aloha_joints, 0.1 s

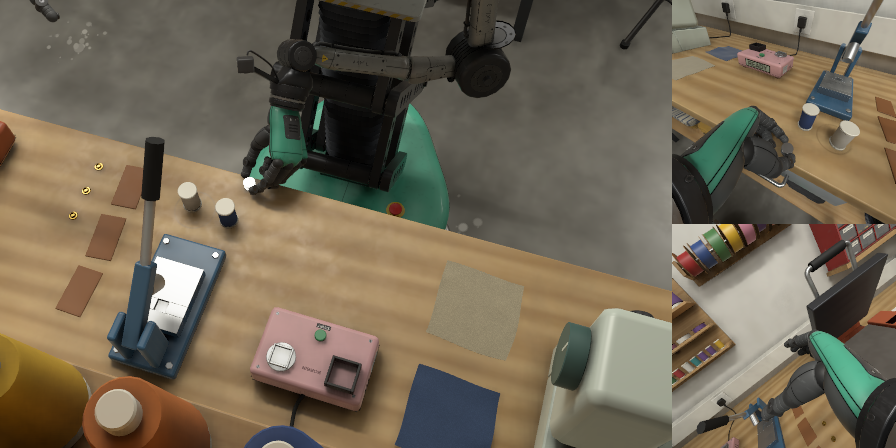R joints 2 37 40 138 -124 64 -103, 458 -343 1215, 70 65 -28, 70 -70 14, 96, tips 15 -12 123, 21 106 124, 4 106 125, -13 107 122, -28 104 102. L joints 14 12 -59 118 -33 -85 115, 414 -54 875, 47 -48 -74, -73 -68 -1, 8, tips 15 -30 124, 15 -65 126, 6 -43 74, -9 -40 66, -21 -39 59. Torso joints 281. Camera 989 303 2017, -42 -15 -89, -30 95 -2
[0.241, 0.215, -1.028, 2.058, -0.580, -1.475, 2.003, 0.09, 0.015, -0.030, 0.124, 0.015, -0.065, 0.126, 0.006, -0.043, 0.074, -0.009, -0.040, 0.066, -0.021, -0.039, 0.059, 0.040, 0.644, 0.695, 2.405, -2.171, 1.111, -1.806, 1.00, 0.015, -0.012, 0.123, 0.021, 0.106, 0.124, 0.004, 0.106, 0.125, -0.013, 0.107, 0.122, -0.028, 0.104, 0.102, 0.281]

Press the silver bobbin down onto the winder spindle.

[0.241, 0.215, -1.028, 2.058, -0.580, -1.475, 2.003, 0.05, 0.015, -0.033, 0.124, 0.015, -0.062, 0.125, 0.006, -0.043, 0.074, -0.010, -0.041, 0.065, -0.022, -0.039, 0.059, 0.040, 0.643, 0.695, 2.404, -2.171, 1.111, -1.806, 1.00, 0.015, -0.012, 0.123, 0.021, 0.106, 0.124, 0.004, 0.106, 0.125, -0.013, 0.107, 0.122, -0.028, 0.104, 0.102, 0.281]
